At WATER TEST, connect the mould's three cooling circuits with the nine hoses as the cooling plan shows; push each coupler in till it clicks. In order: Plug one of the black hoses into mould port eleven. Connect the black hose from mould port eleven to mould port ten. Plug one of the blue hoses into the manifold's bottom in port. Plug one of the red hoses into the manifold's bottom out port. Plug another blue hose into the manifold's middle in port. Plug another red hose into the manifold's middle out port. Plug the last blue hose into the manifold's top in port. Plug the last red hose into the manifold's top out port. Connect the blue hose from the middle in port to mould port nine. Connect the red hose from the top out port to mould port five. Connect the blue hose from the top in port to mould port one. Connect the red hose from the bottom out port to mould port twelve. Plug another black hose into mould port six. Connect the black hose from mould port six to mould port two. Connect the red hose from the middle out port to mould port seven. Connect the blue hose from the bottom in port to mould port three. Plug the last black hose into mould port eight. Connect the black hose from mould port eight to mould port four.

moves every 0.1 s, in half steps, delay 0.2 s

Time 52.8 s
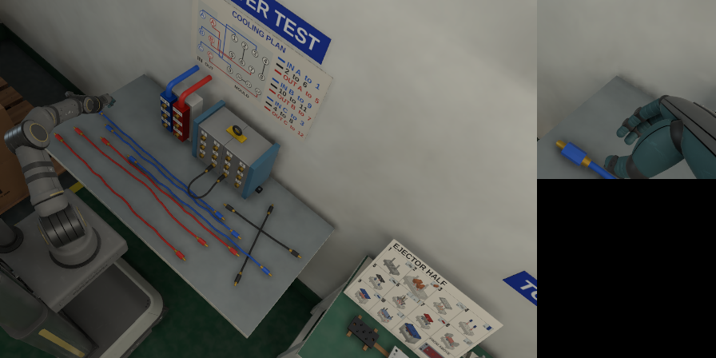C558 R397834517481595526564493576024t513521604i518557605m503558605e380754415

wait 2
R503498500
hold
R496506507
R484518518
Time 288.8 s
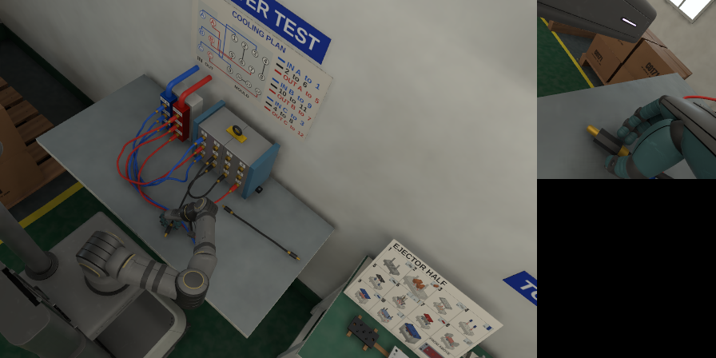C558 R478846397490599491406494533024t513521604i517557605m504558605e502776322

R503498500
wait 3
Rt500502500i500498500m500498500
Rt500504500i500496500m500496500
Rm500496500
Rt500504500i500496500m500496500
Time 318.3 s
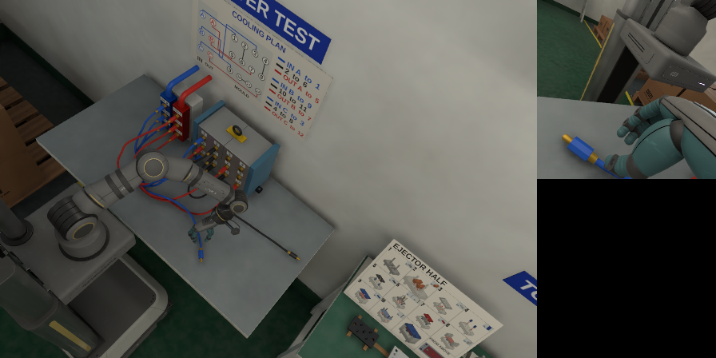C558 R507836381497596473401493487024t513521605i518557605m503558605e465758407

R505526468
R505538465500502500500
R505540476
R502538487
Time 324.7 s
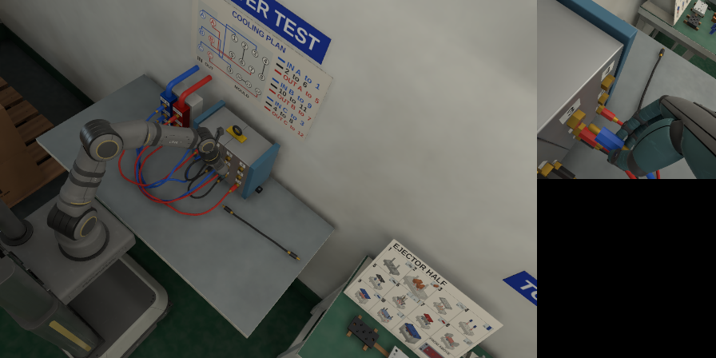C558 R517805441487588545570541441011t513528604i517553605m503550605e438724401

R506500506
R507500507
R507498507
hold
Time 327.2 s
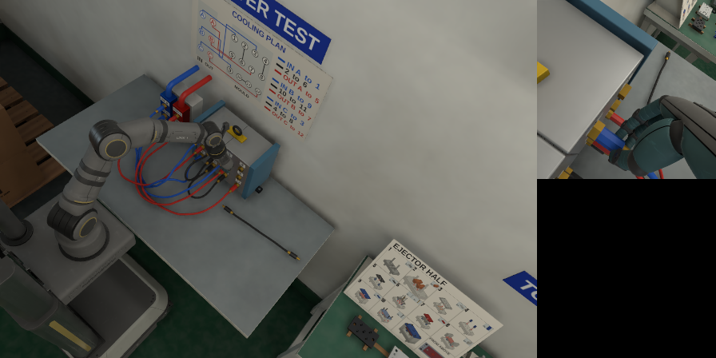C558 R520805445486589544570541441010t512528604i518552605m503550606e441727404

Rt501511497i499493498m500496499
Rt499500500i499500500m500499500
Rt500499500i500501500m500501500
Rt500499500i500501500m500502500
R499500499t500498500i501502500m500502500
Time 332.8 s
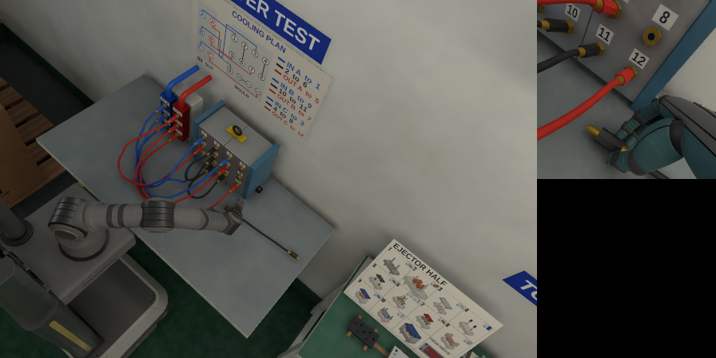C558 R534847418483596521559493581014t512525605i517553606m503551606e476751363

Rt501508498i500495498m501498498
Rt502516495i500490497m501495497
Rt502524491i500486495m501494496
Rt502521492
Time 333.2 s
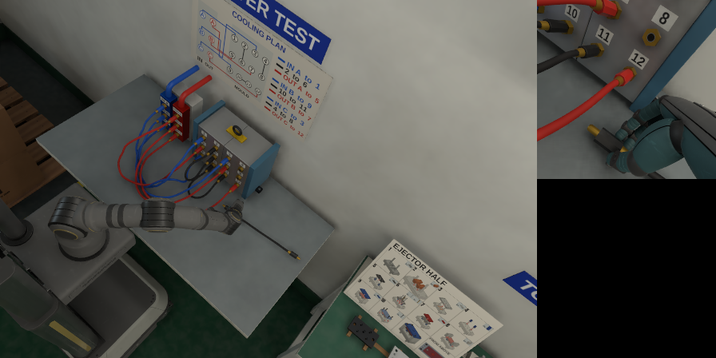C558 R534847418483596521559493581012t512525605i517552605m503549606e476751363

Rt501517495i499489497m500494498
hold
R500492497t502517494i499489496
R499480493t502519493i499487495m500494497
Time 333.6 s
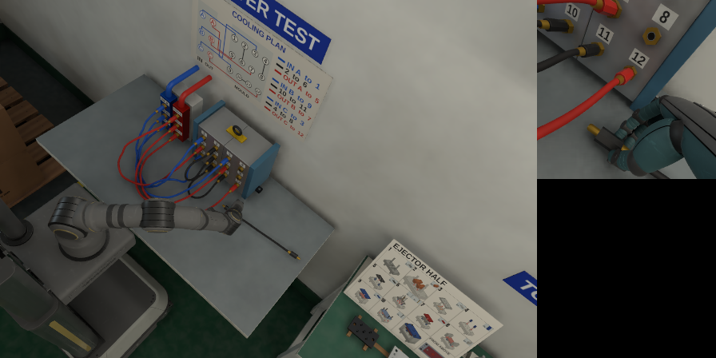C558 R534847418483596521559493581011t513527605i518552606m503549605e476751363

R494466476t502517494i499489496
R486458456
R471458429
R456466401t502518494i500488496
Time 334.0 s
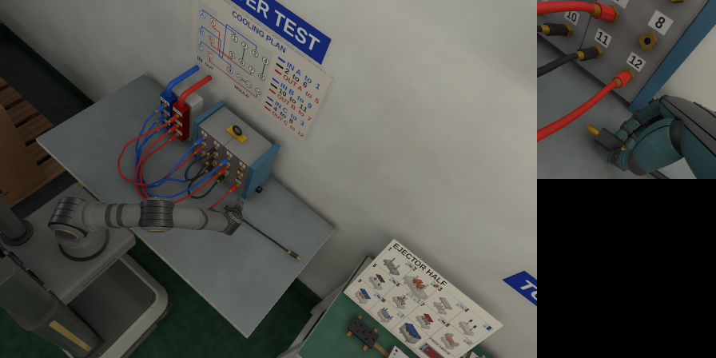C558 R533843415483596521559493581010t512527605i518552606m503549605e474747361

R444474380499502501500t502520492i500487495m501494497
R435480371500506503500t502522492i499486495m501493497
R431482370497516506500t503523490i499485494
R428484369496530507500t503523491m500492496
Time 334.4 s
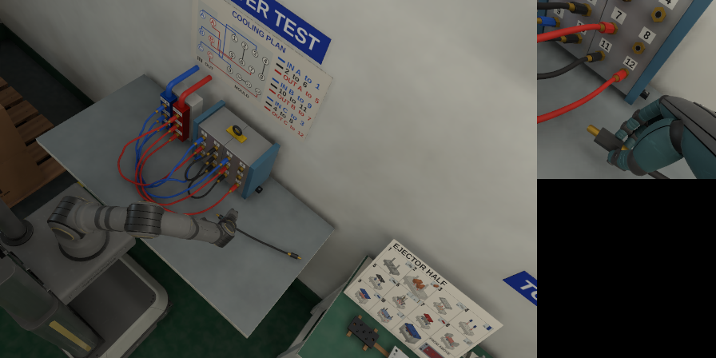C558 R525837398483596521560493580010t512527605i518552606m503549605e466738350

R425480372493544510500
R420476375490554512500e417434494
R411462397490560515500
R403448430491564517500
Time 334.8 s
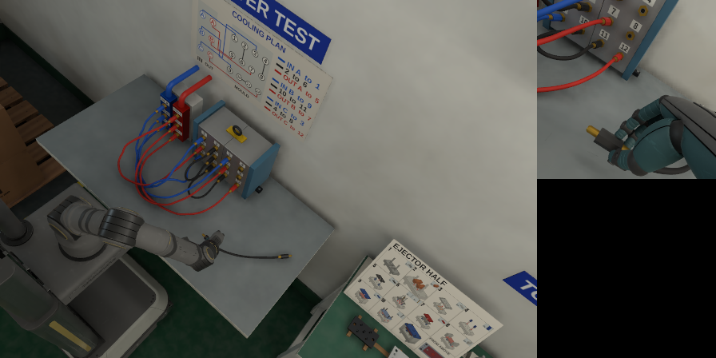C558 R513834375484596522574498567010t512528605i519551605m503549606e452727343

R415440489494568517500
R451442555495570518500
R488454597498564518500
R514472605500554517500
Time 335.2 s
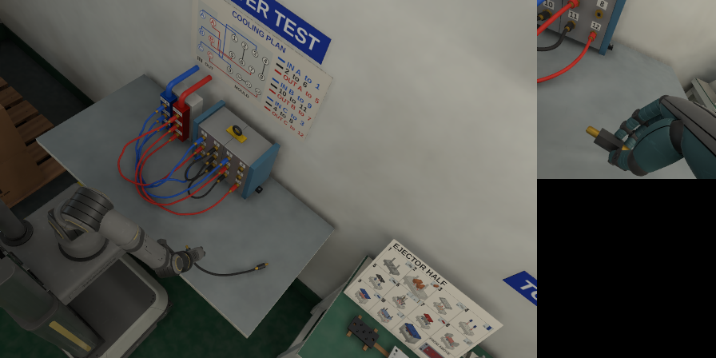C558 R497825365484596523594508532010t512528605i519551605m503549606e434714356

R527484593500546514500
R535490583500542511500
R536492579501538510500
R536494576504538510500
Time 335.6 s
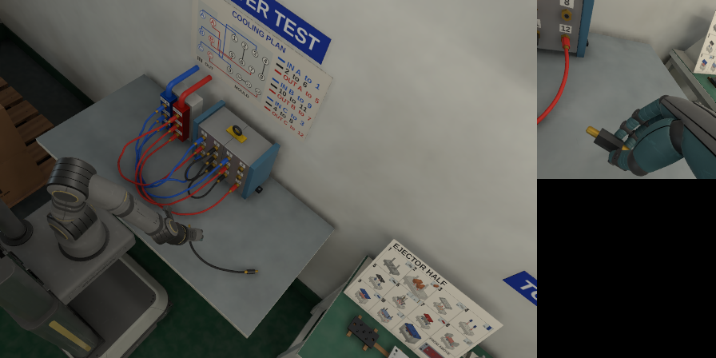C558 R499820382483594528598518500010t512528605i519551605m503549606e431712365

R536496570505538509500t503521492i498486495
R539498576503540509500t503517494i498489496m501493497
R550500590504548510500t503519493i499487496
R562502606505556511500t503521492i499486495m501492497
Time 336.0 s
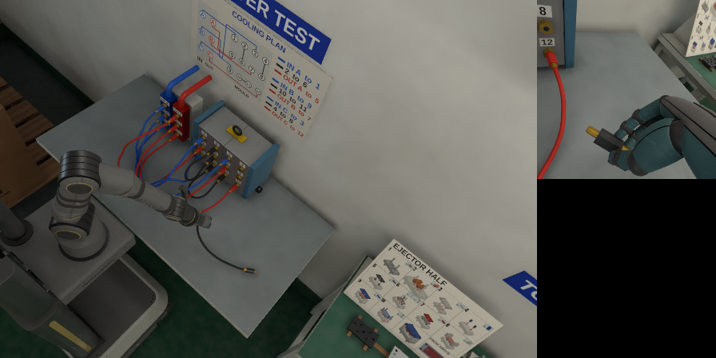C558 R505819395484593534595524478010t512528605i518552606m503549606e435714373

R572504614507558510500t503523491i499484494m501491496
R572504611507552510500
R565506598507540507500
R556506579506528506500
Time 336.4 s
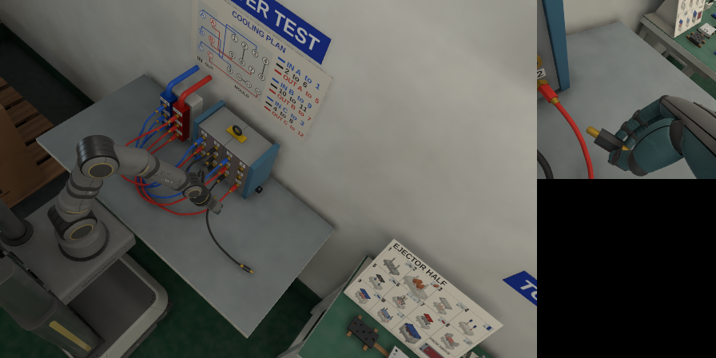C558 R517820414489591541581532450010t511528605i517552606m503549606e442720390

R544504558504516502500
R533502543
R519500523
R508500512t503520493i500486495m500492497
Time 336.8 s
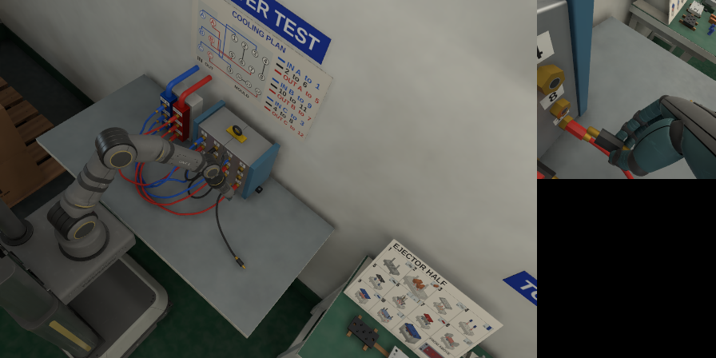C558 R526820427493589544571536439010t511528605i517552606m503549606e448727398

Rt503517494i501488496m500493497
hold
hold
R506498503497506503500
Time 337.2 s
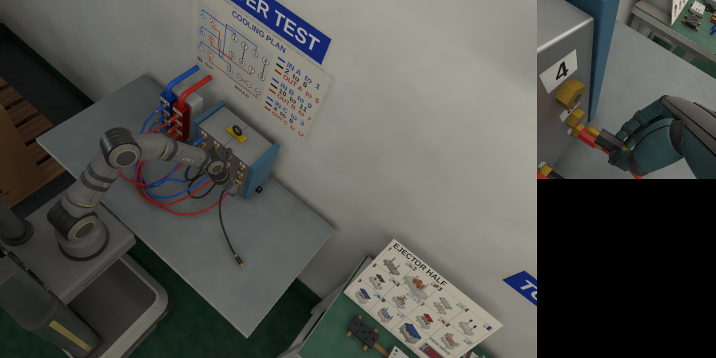C558 R528820430494589545571536439010t511527605i518552606m503549606e448728399

R511498509494510506500
R512498510494508506500
R510500510
R507500507
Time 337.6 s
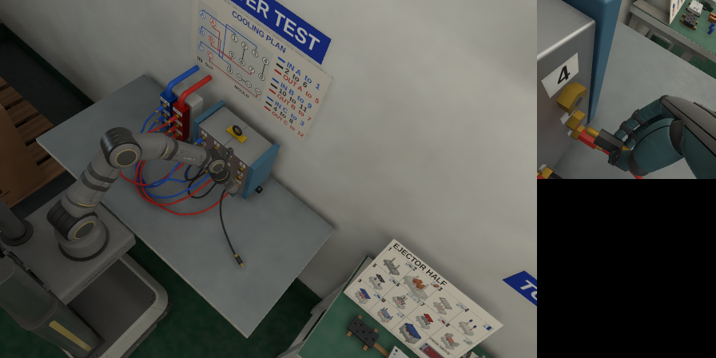C558 R529820431494590543568536436010t511527605i519551606m503550606e449730401

R507498507
R507498507
R507500507
hold
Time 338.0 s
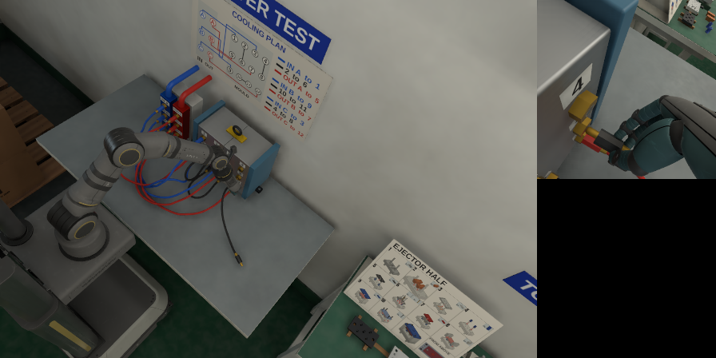C558 R530820432493590543567536435010t511527605i519551606m503550606e450732402

hold
R503498503t503520493i498487495m501492496
Rt504522492i498486495m501491496
Rt504524491i498484494
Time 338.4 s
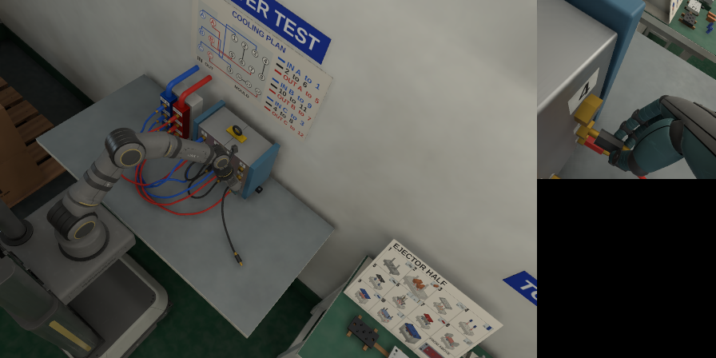C558 R531820433493590543567536435010t511527605i518551606m503550606e450732402

hold
R504498504501498499500
R507498507501494499500m501490496
R510498510503492497500
R510500513503490497500
R510500516
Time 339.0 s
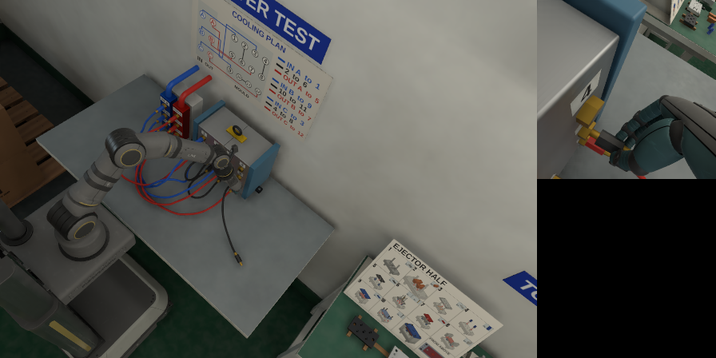C558 R531820433493590543568536436010t510528605i516551606m503550606e451732402

R509498519
R509496521
R511496523
R508496523
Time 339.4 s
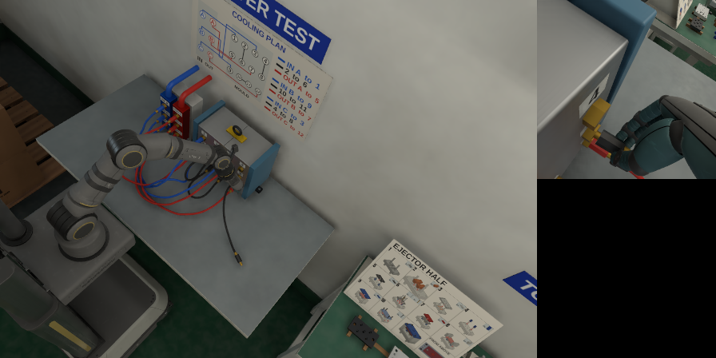C558 R532820434492590543571536439010t509528605i516552606m503550606e452733402

R505498520
R500500506
R496500496
R494500494
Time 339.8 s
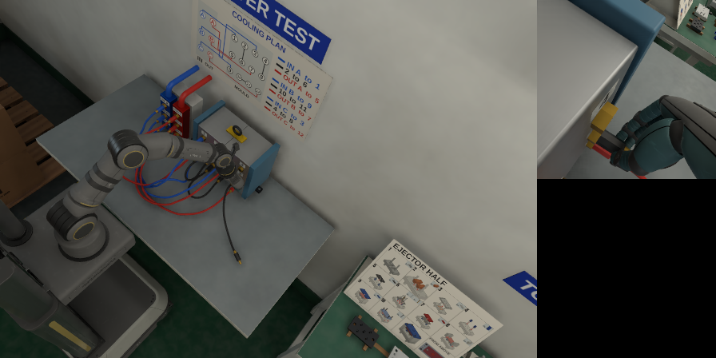C558 R533820435492590543570536438010t510528605i516552606m503550606e452734402

R496500496
hold
Rt502523490m500491495
hold
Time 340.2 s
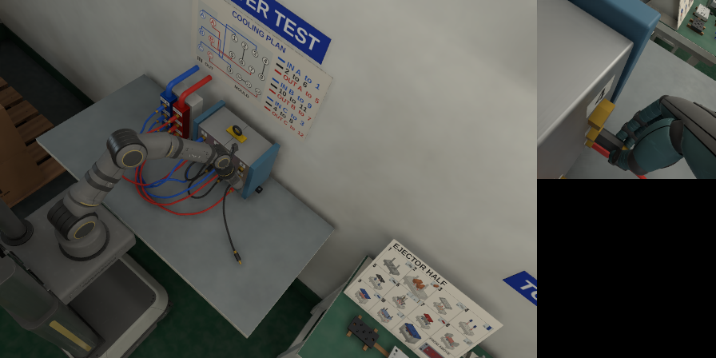C558 R532820435493590544571535439010t512528605i516552606m504549606e451732402

R499500499t501518494i500487496m500493497
Rt500506499i500496499m500498500
Rt500499500i500501500m500501500
Rt500499500i500501500m501501500
Rt500499500i500502500m501502500
Rt500498500i500502500m500502500
Rt500495499i500505499m500507499
Rt501494499i501505499
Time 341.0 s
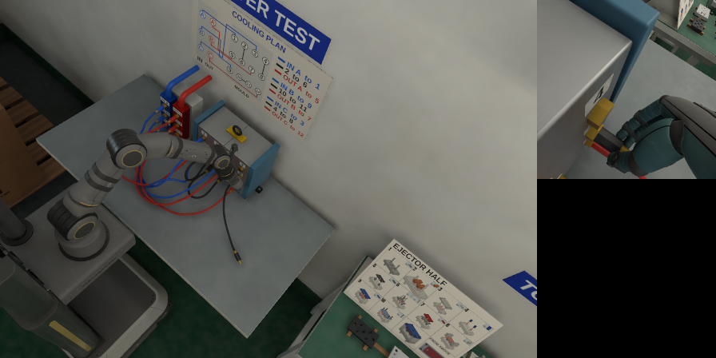C558 R532820434492590544571536439015t511525605i516555606m504552607e451732402

Rt501496499i501502499m500505499
Rt501499500
R500496497
R493482490
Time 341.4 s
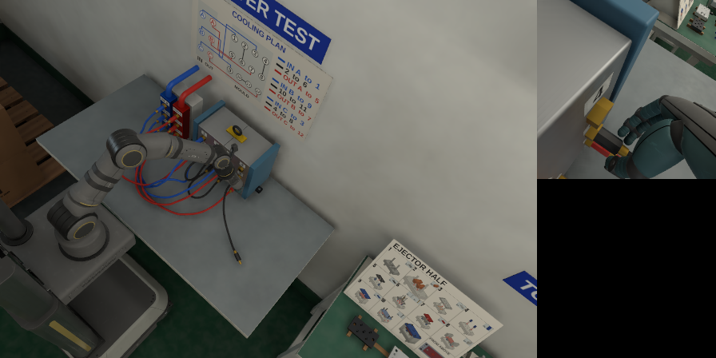C558 R532820434492590544571536439025t512520604i517558605m504558605e451732402

R485464481
R474450470500508500500
R467446460500520500500
R462446454499534501500
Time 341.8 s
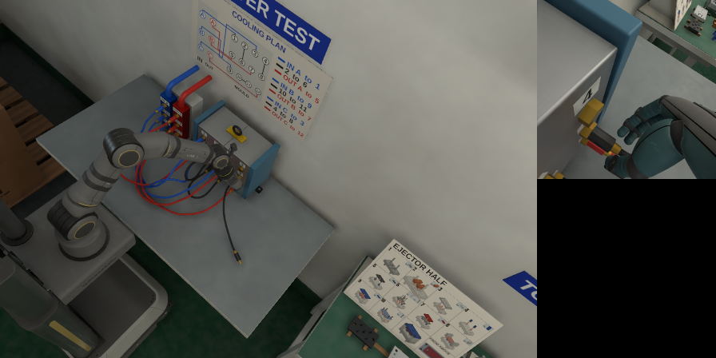C558 R530815432493590544570535439024t512521604i517558605m504558605e448728399

R457446452499544501500
R456446451499550501500e450464473
R455450449500552500500
R457454449500546500500
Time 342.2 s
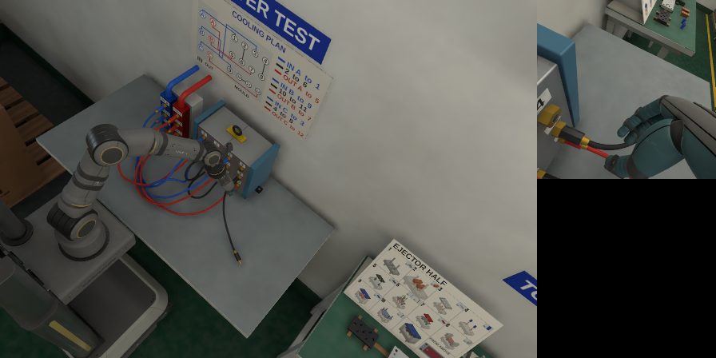C558 R523806423504590544554536424024t512521604i517558605m504558605e439721395

R461460457499536501500
R475472471499522501500
hold
hold
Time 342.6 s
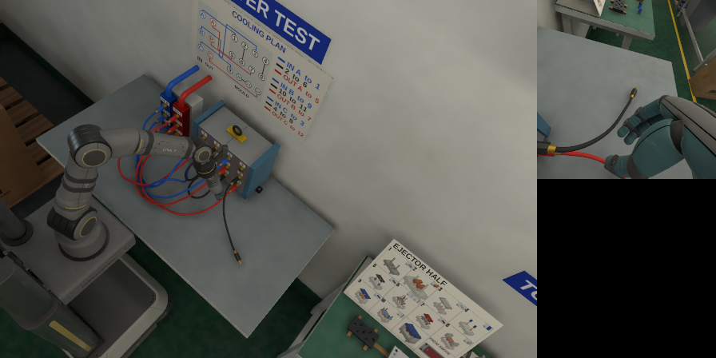C558 R516798415514590542534536413024t512521604i517558605m504558605e432716389

hold
B500499500
B499491500
B497477500
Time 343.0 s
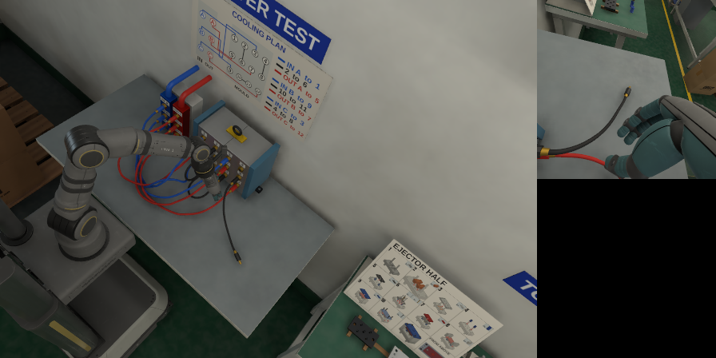C558 R516798415514590542533535413024t512521604i517558605m504558605e432716389

B495461500
B494450501
B494445501
B494448501
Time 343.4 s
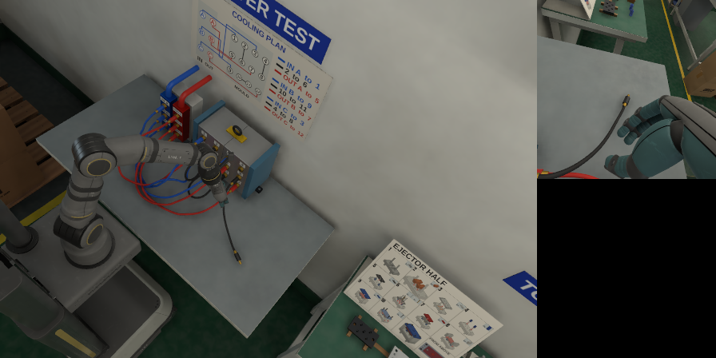C558 R526798405514590542533535413024t512521604i517558605m504558605e442716379

B495458500
B496473500
hold
hold
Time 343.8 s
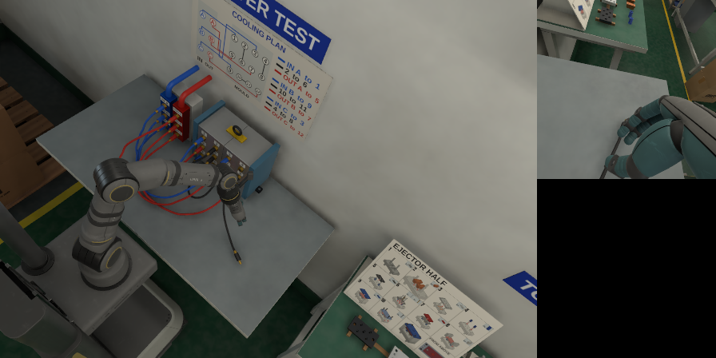C558 R539798392514590542533536413024t512521604i517558605m504558605e454716366

hold
hold
hold
hold
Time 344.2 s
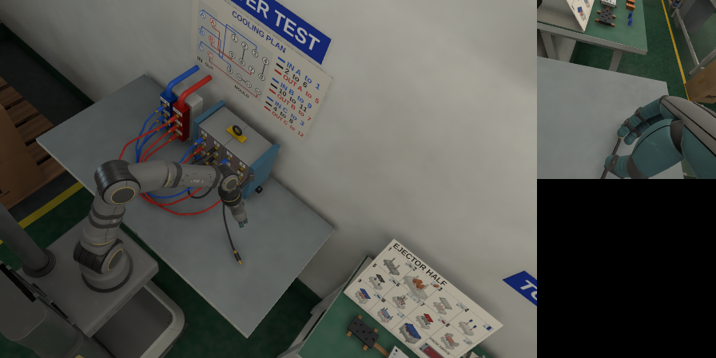C558 R538798392514590542533535413024t512521604i517558605m504558605e454716366

hold
R500516494496512498500
R499534487493526498500
R496550484487544498500
R496554484484556498500
